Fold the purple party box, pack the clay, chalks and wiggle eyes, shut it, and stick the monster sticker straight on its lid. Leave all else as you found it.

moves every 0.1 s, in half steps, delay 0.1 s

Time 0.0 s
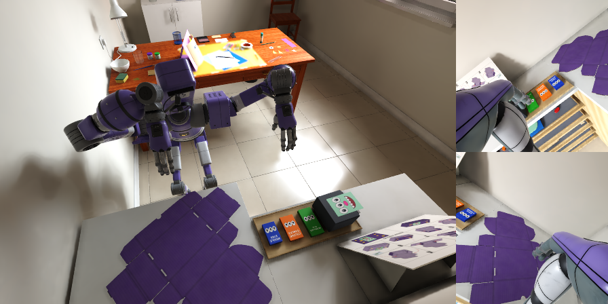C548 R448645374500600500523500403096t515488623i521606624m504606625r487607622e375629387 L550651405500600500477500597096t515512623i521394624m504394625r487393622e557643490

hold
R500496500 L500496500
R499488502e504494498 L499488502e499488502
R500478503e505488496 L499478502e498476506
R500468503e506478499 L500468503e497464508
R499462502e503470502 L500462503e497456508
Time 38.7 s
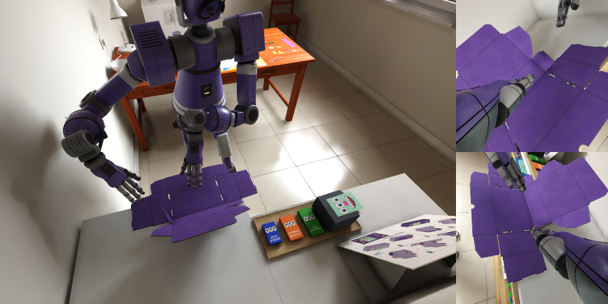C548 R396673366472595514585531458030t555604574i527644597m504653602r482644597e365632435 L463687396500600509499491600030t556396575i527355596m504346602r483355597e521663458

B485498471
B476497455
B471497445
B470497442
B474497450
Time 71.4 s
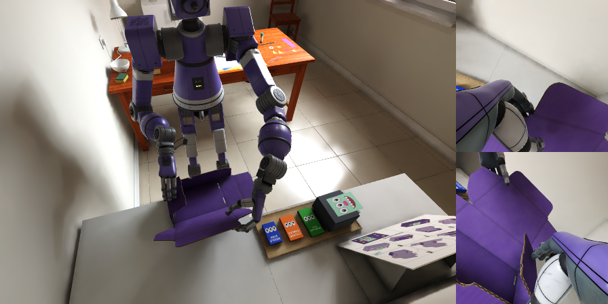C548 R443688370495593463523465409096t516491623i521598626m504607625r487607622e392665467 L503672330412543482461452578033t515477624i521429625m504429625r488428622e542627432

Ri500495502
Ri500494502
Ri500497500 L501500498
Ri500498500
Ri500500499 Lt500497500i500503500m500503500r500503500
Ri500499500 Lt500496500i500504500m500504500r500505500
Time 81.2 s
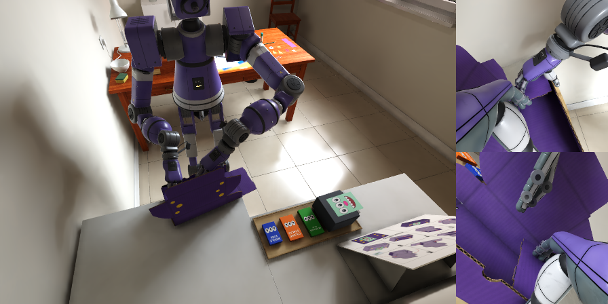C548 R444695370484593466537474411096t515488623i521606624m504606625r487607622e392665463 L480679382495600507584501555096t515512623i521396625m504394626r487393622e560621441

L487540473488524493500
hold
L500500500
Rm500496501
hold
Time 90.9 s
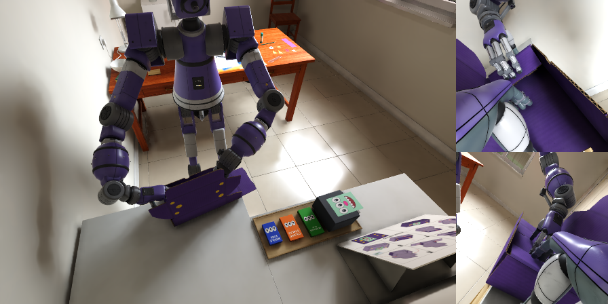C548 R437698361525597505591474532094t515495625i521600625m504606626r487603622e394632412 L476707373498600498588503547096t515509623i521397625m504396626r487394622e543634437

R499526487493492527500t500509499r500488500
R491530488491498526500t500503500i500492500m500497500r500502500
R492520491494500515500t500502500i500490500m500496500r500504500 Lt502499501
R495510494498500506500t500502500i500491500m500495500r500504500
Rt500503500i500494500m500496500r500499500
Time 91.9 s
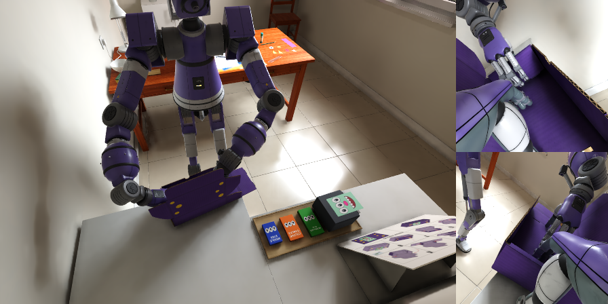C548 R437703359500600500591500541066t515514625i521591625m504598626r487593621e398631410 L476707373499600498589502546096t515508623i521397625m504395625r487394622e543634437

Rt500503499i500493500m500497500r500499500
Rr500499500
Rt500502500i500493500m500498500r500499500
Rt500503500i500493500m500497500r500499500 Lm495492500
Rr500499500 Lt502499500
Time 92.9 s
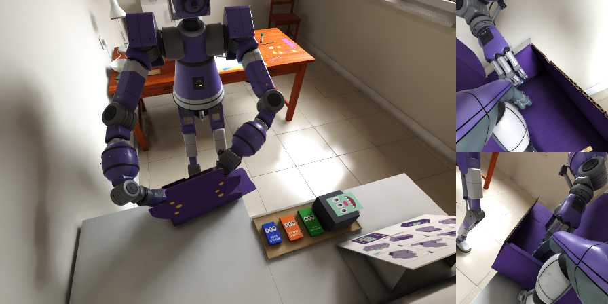C548 R437703359500600500591500541052t515521624i521585626m504591626r488590621e398631410 L476707373499600498589502546096t515508623i521397625m504394625r487394622e543634437

Rt500502499m500498499r500499500 Lm495492501
Rt500502499i499493499m500498499r500499500
Rt500502499m500498499r500499500
Ri500494499m500498500r500499500
Rt500502500i500494499r500499500
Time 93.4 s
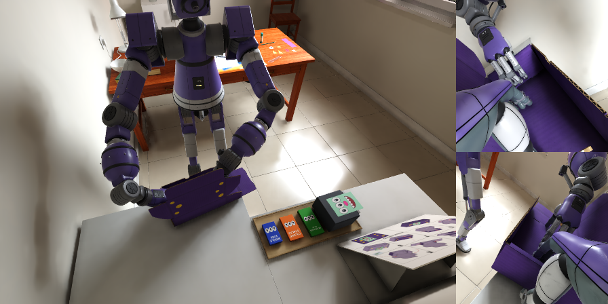C548 R437703359500600500591500541045t515525623i521581625m504587625r488589621e398631410 L476707373499600498589502546096t515508623i521397625m504394625r487394622e543634437

Ri500494500r500499500 Lm495492502
Rm500499500r500499500
Rt500501500m500499500r500499500
Rt500501500i500495499m500498500r500499500
Ri500494499r500499500
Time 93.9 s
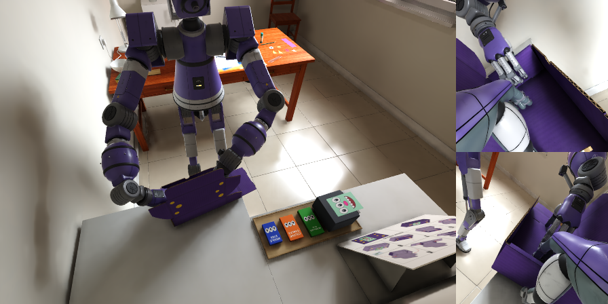C548 R437703359500600500591500541041t515527623i521579625m504586625r488588621e398631410 L476707373498600498589502546096t516508623i521397625m504395626r487394622e543634437

Rt500501500r500499500
Rt500501500m500499500r500499500 Lm495491500
Rt500502500r500499500
Rt500501500i500495500r500499500
Rt500501500m500499500r500499500
Rt500501500i500494500
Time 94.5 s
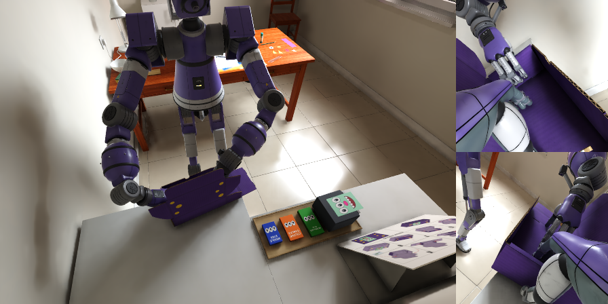C548 R437703359500600500591500541037t515529623i521578625m504584625r488586621e398631410 L476707373498600498589502546096t516508623i521397625m504394626r487394622e543634437

Rm500499500r500499500
Rt500501500m500499500
Rt500502500i500494499m500498500r500499500 Lm494491500
Rt500503499i500494499r500499500
Rt500504499i500493499m500498500r500499500
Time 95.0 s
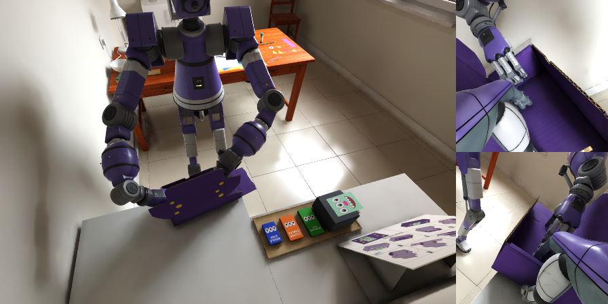C548 R437703359500600500591500541035t515529623i521576626m504583625r488585621e398631410 L476707373498600498589502546096t516508623i521397625m504394625r487394622e543634437

Rt500505499i499492499m500498500r500498500
Rt500505499m500498500
Rt500505499i500492499m500497500r500498500
Rt501505499i500491499m500497500r500498500
R498502493t501506498i500490498m500497499r500498500
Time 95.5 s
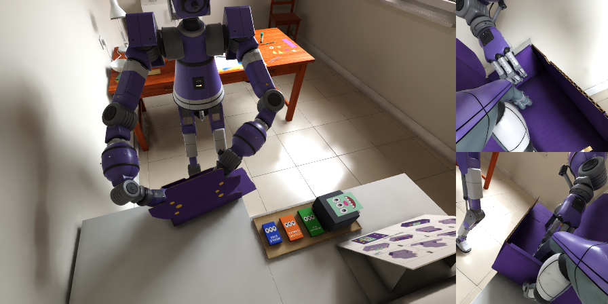C548 R437703359500600500591500541026t515535622i521573625m504579625r488583621e398631410 L476707373499600498589502546096t516508623i521397625m504394625r487394622e543634437

R499500494t501508498i499489498m500497500r500498500
R499498494t501509497i499487497m500497499r500498500
R501498496t501510497m500497500r500497500
R502498494t501512496i500486497 Lm495492499
R501498496t502514495m500498500r500497500 Lt501500500
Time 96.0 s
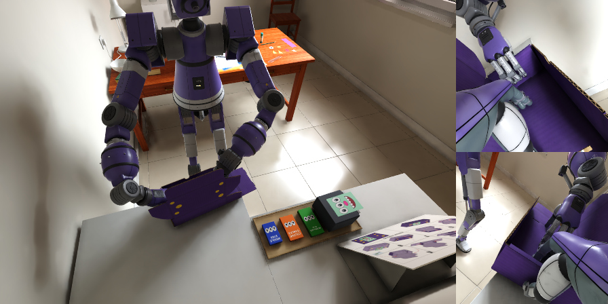C548 R437703359500600500591500541022t515536622i521571625m504574624r488580621e397631410 L476707373499600498589502546096t516508623i521397625m504394625r487394622e543634437

Rt502515495i500486497m500498500r500497500
Rt502517493i499485496m500497499r500497500 Lm496493501
Rt502518493i499484496r500497500 Li500498499
Rt502519492i499483495m500497499r500497500 Li500497499m496495502
Rt502520492i500482496r500496499 Lm497495502
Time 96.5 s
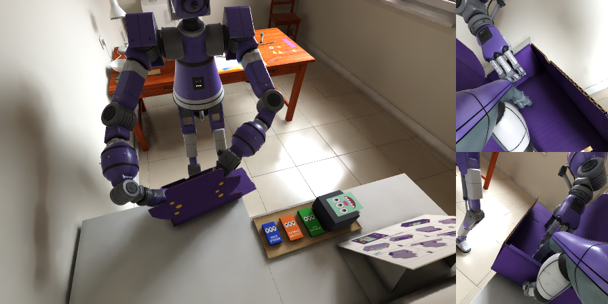C548 R437702359500600500591500541021t516536623i521571626m504572624r488575622e397630410 L476707373499600499589501546096t516508623i521397625m503392624r487394622e542634436

Rt502521491i500482495m500497499r500496499
Rt503523490i500481495m500496499 Lt500499500m497496502
R501500496t503524489i499480494r500497500 Li499500500
Lm497496503
Rt503526489 Lm497497503
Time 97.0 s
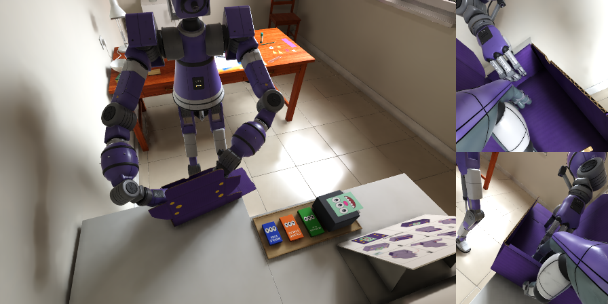C548 R437702359500600500591500541019t516536623i521569626m504571624r488571621e397630410 L476707373499600498588501547096t516509622i521394624m503393624r487394622e543634436

hold
Rt503526488i499481494m500497500r500498500 Li501501500m498497502
Rr500497500 Lm498498502
hold
Rt503526488m500498500r500497500
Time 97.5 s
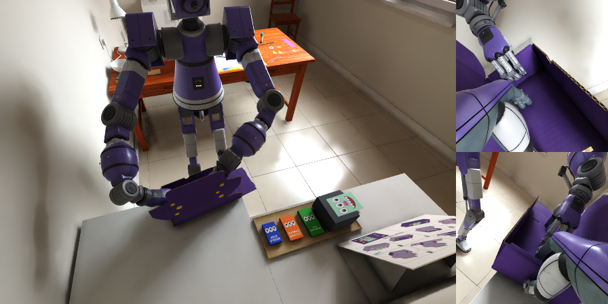C548 R437702359500600500591500541014t516538623i521566625m504568624r488568621e397630410 L476707373499600498588502547096t516509622i521395624m504393625r487394622e543634437

Rm500497499 Lt499498500
Rr500498500 Lm498499502
Rr500498500
Rr500498500
Rr500498500 Lt498498501
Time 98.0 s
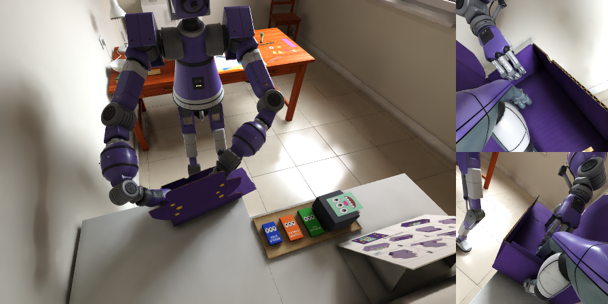C548 R437702358500600500591501541009t516540622i520563625m504565623r488565621e397630410 L476707373499600498588502547096t516509622i521395624m504393625r487394622e543634437

Rr500498499 Lm498500503
Ri500487496r500497499
hold
Rr500499500
Rr500499500
Lm498500502
Rr500498500
Lt498498500
hold
Rr500497499
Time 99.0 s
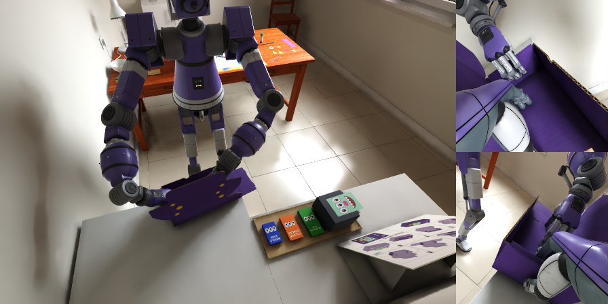C548 R437702358500600500591501541008t516540622i521562625m504565623r488564621e397630410 L476707373499600498588502547096t516509623i521395624m504394625r487394622e543634437

Rt503525487
Lm498501503
Lt497498500
Rt503524488
hold
hold
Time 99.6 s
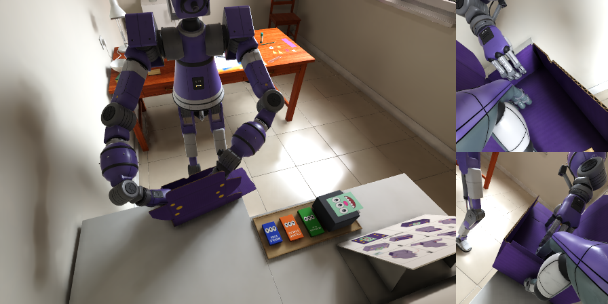C548 R437702358500600500591501541007t516541622i521561625m504565623r488563621e397630410 L476707373499600498588502547096t515509622i521395624m504394625r487394622e543634437

hold
Lm498502503
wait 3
Ri499490496
hold
hold
Lm498502504
hold
Lm498503504
Lm498502503
Lt500498501
hold
hold
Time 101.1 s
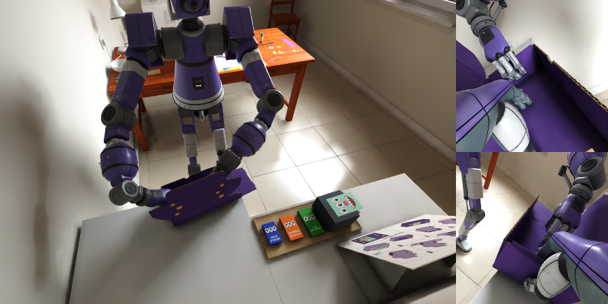C548 R436702358499600500591501541007t516541622i520561624m504565623r488563621e397630410 L476707373498600498588503547096t514509622i521395624m504395626r487394622e543634437

Rt503526487i500489497m500497500
Lt501499500
hold
Ri500489496 Lm498501502
hold
Lt501499500
Lt502499500
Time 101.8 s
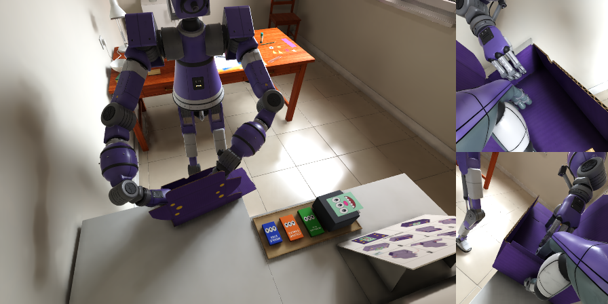C548 R436702358500600500591501541005t516541622i521560625m504562623r488562621e397630410 L476707373498600498588502547096t514509623i521395624m504394625r487394622e543634437

hold
hold
Lt502499501
hold
hold
Lt503499500
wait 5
R508506499
R506510499
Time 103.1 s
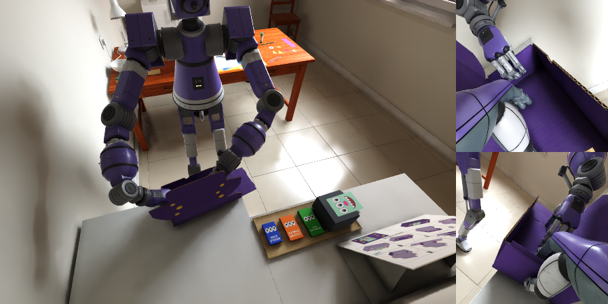C548 R436702358500600500591501541005t516541622i521560625m504562623r488562621e397630410 L476707373499600498588502547096t515509622i521395624m504394625r487394622e543634436

R506516499
R506520499 Lt503499501
R504520501
Rt503523489i499485494r500498500 Lm498502503
hold
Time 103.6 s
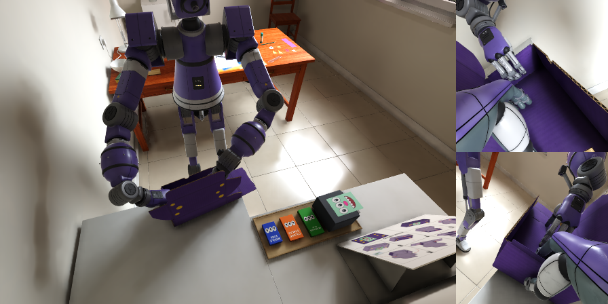C548 R436703358500600500591500541005t516542622i521560625m504563623r488562621e399630410 L476707373499600498588502547096t515508623i521395624m504394625r487394622e542634436

Lt504499500
R504518501502500501500
hold
hold
Lm499502503
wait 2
L506516509510500490500
L506488509509500492500
R503516502 L503456502506498495500t499502501m501505503
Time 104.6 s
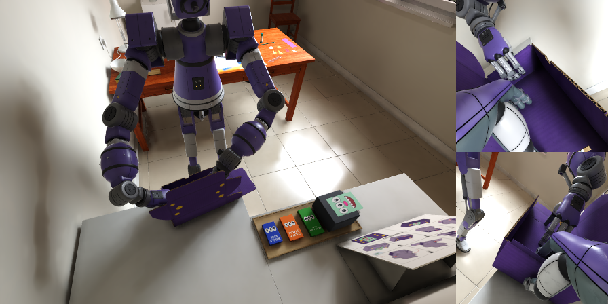C548 R437703358500600500591500541005t517542622i521560624m504563623r488562621e398630410 L477706374500600499588501547096t518508623i521395624m501391626r487394622e543634437

R502512507502502501500 L502426497504498498500t497503500m501503500
R500510510502504501500r500496499 L507416500503498500500t497503500m501499498e529454491
R499508512502506501500 L518426506504494498500m501498497
R496508512499506502500 L539444514506486495500
R496506512500508500500 L561466525509478492500
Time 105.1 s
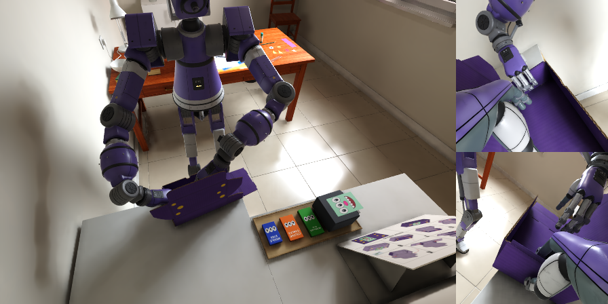C548 R437703359500600500593500538005t516542622i521560625m504563623r487563622e396631411 L480687375501600501586498551096t515511623i521395624m503395626r487394622e551625436

R495506511502508501500e478500509 L576484531510472490500
R495506511502508501500 L588492532510470490500
R496506509500508500500 L587496534510470490500
R496506509500510500500 L590494533510468490500
R496506509500510500500 L588494532510468490500e544476542
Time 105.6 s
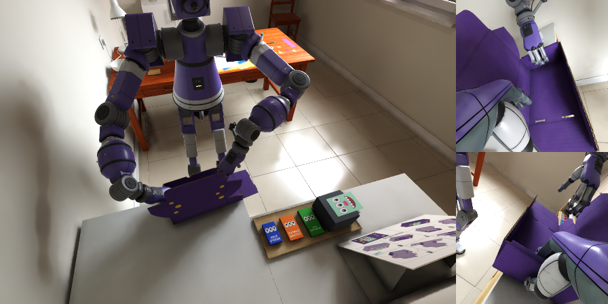C548 R436703361500600500595500531005t516542622i521560625m504563623r487563622e389631414 L502682384509599511569486571096t515511623i521395624m504394625r487394622e566619445

R496506509500508500500 L584496532510470490500e540474540
L550498519508482493500e521486523
hold
hold
hold
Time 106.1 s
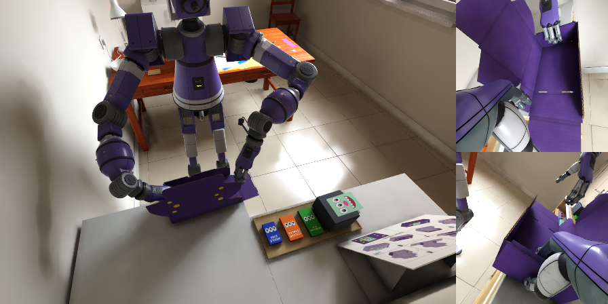C548 R436703362500600500596500527005t516542622i521561625m504563623r487563622e386632416 L517680389512598518554478581096t515511623i521395624m504394625r487394622e574614454

L500504500
hold
hold
L499504502
hold
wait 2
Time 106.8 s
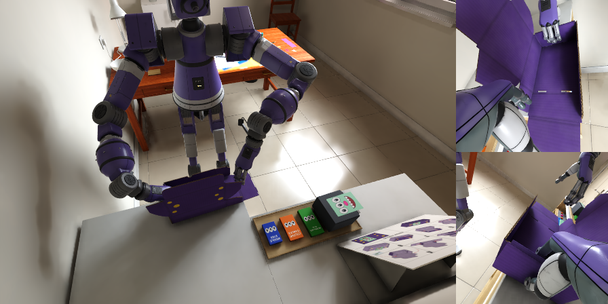C548 R436703362500600500596500527005t516542622i521561625m504563623r487563622e386632416 L517681389512598518554478581096t515511623i521395624m504394625r487394622e574614454

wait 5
Rt502514494i499491497r501497499
Rt500502499i500498500m500499500r500499500
Rt500499500i500501500m500501500r500501500
Rt500499500i500501500m500502500r500502500
Rt500498500i500502500m500503500r500502500
Rt500498500i500502500m500503500r500503500
R500502500t500487501i500508500m500508501r500507500
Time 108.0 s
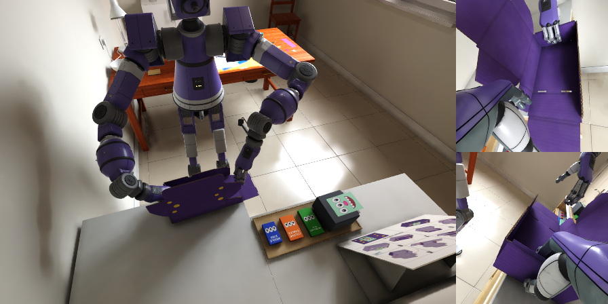C548 R436703362500600500596500527009t515540622i521563625m504565623r487565622e386632416 L517681389512598518554478581096t515511623i521395624m504394625r487394622e574615454

Rt500485502i500511500m500509502r500507500
Rt500486501i500507500m500506501r500504500
Rt500492501i500502500m500501501
Rm500498500
hold
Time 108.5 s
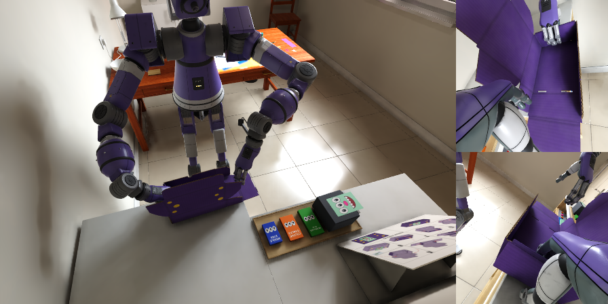C548 R436703362500600500596500527035t515523624i521572625m504574625r487572622e386632416 L517681389512598518554478581096t515511623i521395624m504394625r487394622e574615454

R500492500t500499500
R500468500501502498500
R501448498
R503444500502502494500
R499448502504504491500
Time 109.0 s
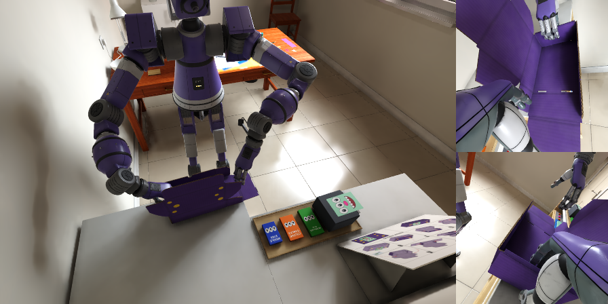C548 R436695362501600500597499526035t515522624i521572625m504572625r487572622e383630416 L517681389512598518554478581096t515511623i521395624m504394625r487394622e574615454

R488460503505502486500
R475474504505502484500
R472492504505502484500
R475504504503500485500
R486514502
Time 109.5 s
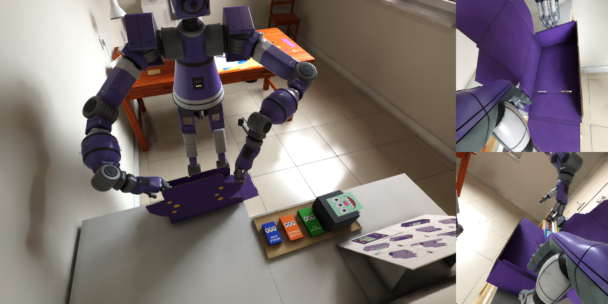C548 R432688363515599504596485523035t515522624i521572625m504572625r487572622e378628419 L516681389512598518554478581096t515511623i521395624m504394625r487394622e574615454

R496520502
R500520500
R500524500
R497522500m499501502
Rm499501503
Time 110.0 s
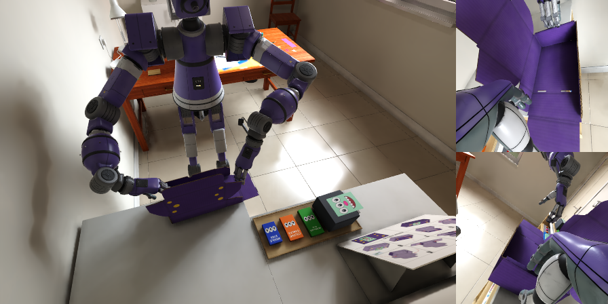C548 R431690363519598504595481524035t515522624i521571625m505571623r487572622e379630419 L517681390512598518554478581096t515511623i521395624m504394625r487394622e574614454

Rm499501504
Rm499501504
R497520500m499502505
hold
hold
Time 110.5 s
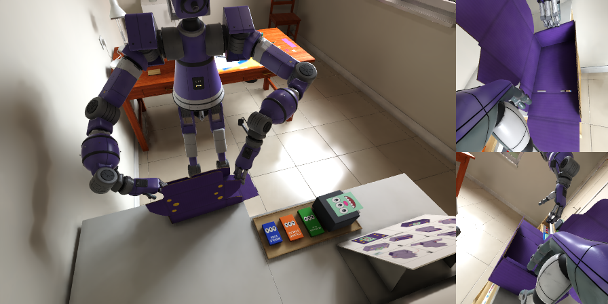C548 R431689363519598504595480524034t515522624i521572625m504571624r487572622e379630419 L517681390512598518554478581096t515511623i521395624m504394625r487394622e574615454

Rm499503504
Rm499504504
Rt500498500i500502500m499506504r500502500
R501506498t500493500i500507500m498513504r500507500
R506486495501498508500t500487500i500513500m498520503r500512500e497484490
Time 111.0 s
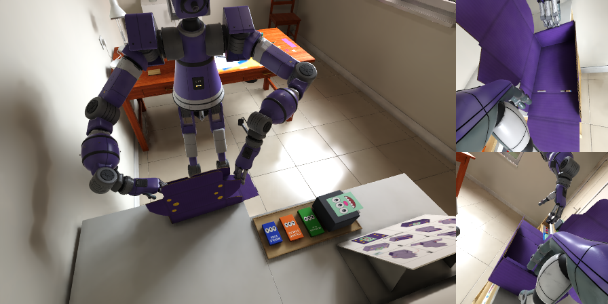C548 R431689364519598504595480524035t515522624i521572625m504571625r487572622e378630419 L517681390512598518554478581096t515511623i521395624m504394625r487394622e574615454

R524476495498496509500t500483500i500516500m498523502r500514500
R537474497498496509500t500484500i500515500m501515498r500515500
R546484504497496510500t500490500m502505498
R550494507496498512500 L500502500
R552496506496498512500m501498499
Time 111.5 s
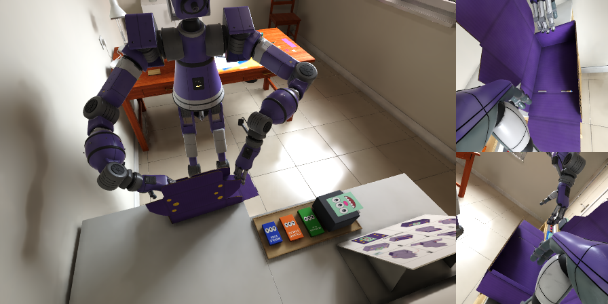C548 R439685363511599503596489527078t515501624i521593625m504595626r487593622e380627416 L517681389512598518554478581096t515511623i521395624m504394625r487394622e574615454

R554498507497496510500
R550498507497496510500 L505502504500498500500
R546500509498496509500 L511504508500496500500
R534504508498498506500 L525508521503494500500
R524508505 L539512531504490498500
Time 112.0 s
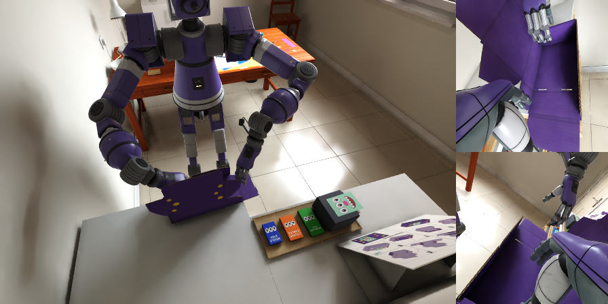C548 R452684365501600501595499530078t515500624i521593625m504593625r487593622e386627413 L518682391512598519552478582096t515511623i521395624m504394625r487394622e575615455

R516512505 L548514540504488498500
R514516505 L552514543504488498500
R511526505 L549512538504488498500
R508542503 L538510530504490498500
R503560502e520516503 L524512515
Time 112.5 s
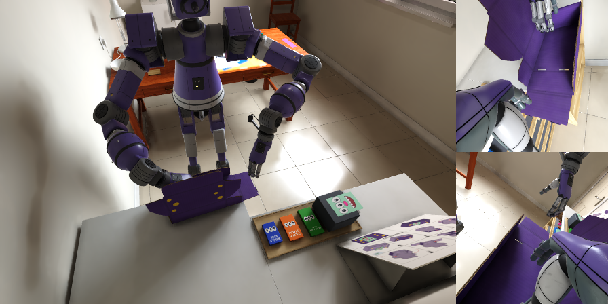C548 R456689366500600500595500530078t515500624i521593625m504593625r487593622e390629412 L531685401512597523543474587096t515511623i521395624m504394625r487394622e581613466

R502572501e525520503 L512514501
R500572500499500502500 L504520491
R502564501499500504500 L501524486
R501548498496500505500 L496520485
R502544501498500506500 L491520486
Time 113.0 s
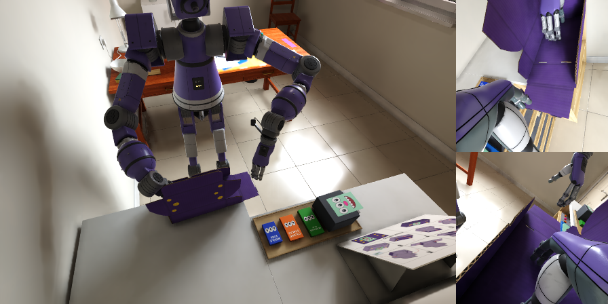C548 R457706366499600500595501530078t515500624i521593625m505592625r487593622e397635413 L533690400512596524542473587096t515511623i521395624m504394625r487394622e581614467

R495544504498500509500 L493514490
R495544504m498502501 L496508492
Ri499501501m498503502
hold
R493544502m497505502
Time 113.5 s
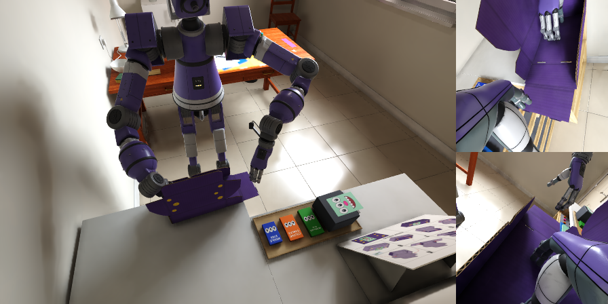C548 R458706366501600500595499531077t515499624i522592625m505591624r487593622e399635413 L532692399512596524542473587096t515511623i521395624m504394625r487394622e579616465

Ri499502500
Rt500502501m497506502
L503496490
Ri499503500m497507502 L504494488
hold
Rm496508502
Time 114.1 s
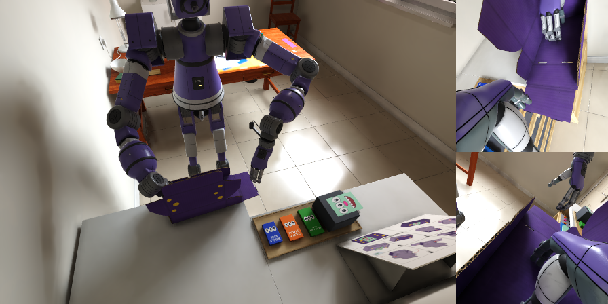C548 R458706366500600500595500531077t515500625i521592625m505591624r487593622e399636413 L532691399512596524542473587096t515511623i521395624m504394625r487394622e579616464

hold
Rm496508502
Rt499501500i499503500m496509503 Li499502501
Lt510493502i500497499m500498500
Rm496510503 Lt542467499i502485494m500490498r500494498
Lt559437483i504470482m500475495r499488496
Rt499501499 Lt546415462i505467475m501461483r497472486
Rm495511502 Lt501414452m501465480r496469481
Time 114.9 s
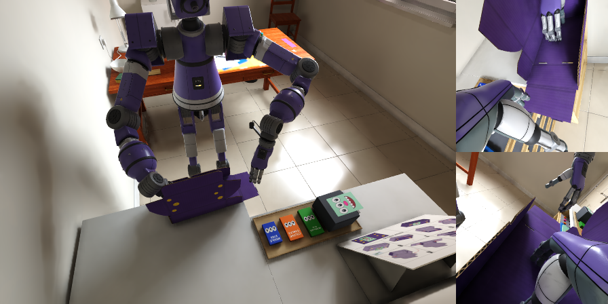C548 R457706366501600499595500531077t515501625i521593626m504592625r487593622e399636413 L532691398512596524542473587086t556483623i523381618m504383624r487389620e579616464

Ri499503499 Lt481443466r496476482
Ri499503499m495511502 Li501494493m500491491
Rm495511502 Lt490492495r499496495
L503502492t495497499
Rt500501501m495512503 L504508471
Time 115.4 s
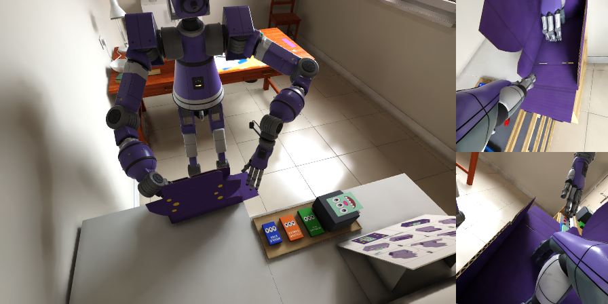C548 R457706366501600499595500531078t515501624i521594625m504592624r487593622e398636413 L532691398512596524542473587029t558398575i526360602m504347602r482356599e579616464

Ri500502500 L506516445
Rt500500501 L508522432e473508453
Ri501499501 L506522430t501500500
Ri501498501 L492518440500502500500
Rm494514503 L474516454
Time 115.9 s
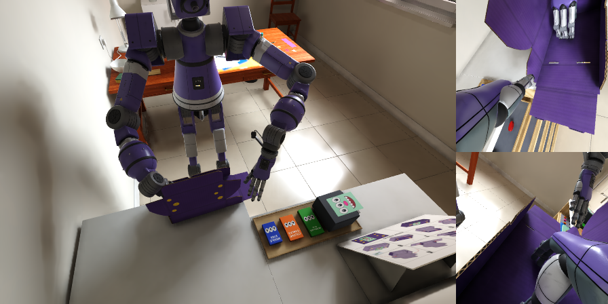C548 R458706366501600499595500531079t515500625i521596625m504591624r487593622e398636413 L534695386512596524542473587028t556396575i526360601m504347602r482356598e574618455

Ri500497500 L463514480
L455514507t498499500
Rt500501500i500497500 L458516531
Ri500497500 L462516544
Rm494515502 L461516546t500500499
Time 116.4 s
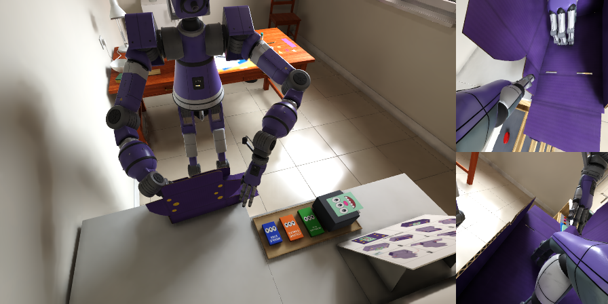C548 R458706366501600499595500531078t515500625i521595625m504591625r487593622e398636413 L524698384512596524542473587028t556396575i526360601m504347602r482356598e569621451

Ri501497500 L456512540503500500500t501500500i501497496
Rt500502500 L446508523504500498500t501500500i502497495
Ri501497500m493515502 L438502504507500498500i502496495e472508467
L432498495510498497500t499500500i502496494
Rm493515502 L432494492508494496500i503496494
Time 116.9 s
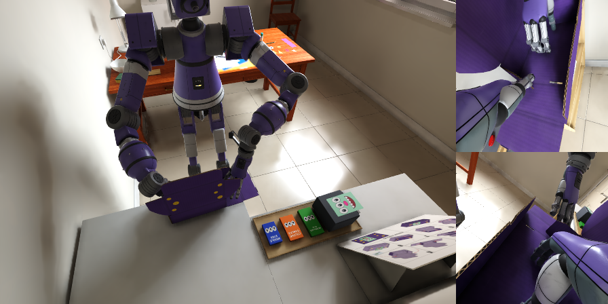C548 R458706366501600499595500531078t515500624i521594625m504591624r487593622e398636413 L510700394513596526541471586029t557396574i525359600m504347602r482356598e567625450

Ri500497501 L432492495508490496500i503496494
Rm493515502 L434490499510484497500i502496493
L435490494508480499500i500498497
Rt500502500 L439490485508476499500
L447490474510472497500m501499498
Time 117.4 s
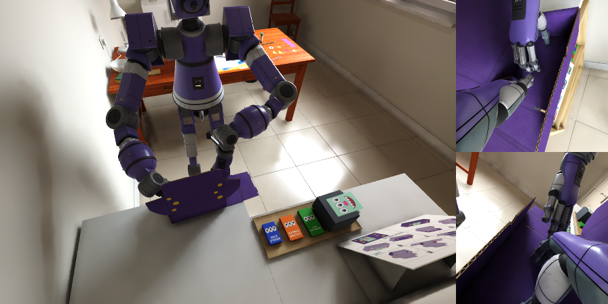C548 R457706366501600499595500531077t515500624i521593625m504592624r487593622e398636413 L491697394512593535529463588029t555396574i528357598m503348603r482356598e554628440

L456488462508470499500i499498497e443496463
Ri500497501m493515502 L469486455506468499500m501498498
L488484456503470500500i500498497m501499499
Rt500501501 L507492488500492500500i501500500
L525498521494522501500t499498498m500499499
